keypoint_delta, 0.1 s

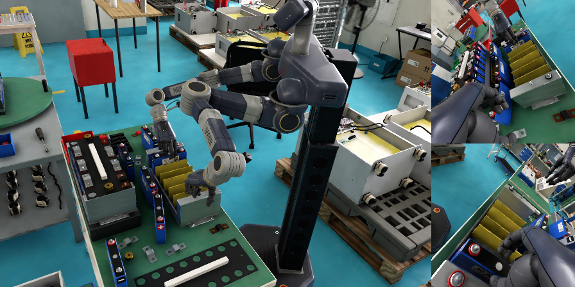R -147 844 1193, 0 100 -2, 47 -2 -88, 36, tips 15 21 125, 24 72 126, 7 72 126, -10 40 65, -21 40 58. L 0 745 814, 0 100 0, 67 0 -74, 40, tips 15 -19 124, 24 -74 126, 6 -74 125, -10 -40 66, -21 -39 59. Base. Camera 962, 3 55 83, 100 -6 0

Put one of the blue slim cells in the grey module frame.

R494466510502500507497499494t500496500i500500500m500500500r500500501l500500500 L500500500503499497497499504t500500500i500500499m500500501r500500500l500500500 B500500500
